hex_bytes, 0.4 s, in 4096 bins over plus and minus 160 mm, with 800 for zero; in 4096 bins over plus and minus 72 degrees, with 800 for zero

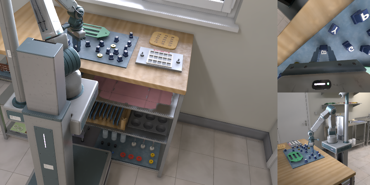R -254 939 1442, 0 100 -1, -71 1 71, 25. Base. Camera 971, 7 65 76, 99 -11 0

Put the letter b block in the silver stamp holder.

8017FF8007F47F9800FEF800800800
